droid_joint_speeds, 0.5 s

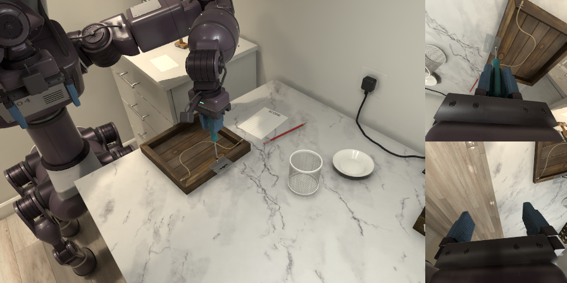R joints 130 43 -49 108 -73 115 -80, 582 14 361, 0 0 -100, 0 100 0, 94. L joints 100 98 -59 118 98 -86 151, 648 348 174, 1 0 -100, -97 -25 -1, 22. Torso joints 76. Camera 1215 3 694, -65 39 -66, 58 81 -10

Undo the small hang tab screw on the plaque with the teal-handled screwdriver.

[-0.01, 0.00, 0.00, 0.00, 0.00, 0.00, 0.00, 0.00, -0.02, -0.01, 0.01, -0.01, 0.00, 0.00, -1.85, 1.00, 0.001]
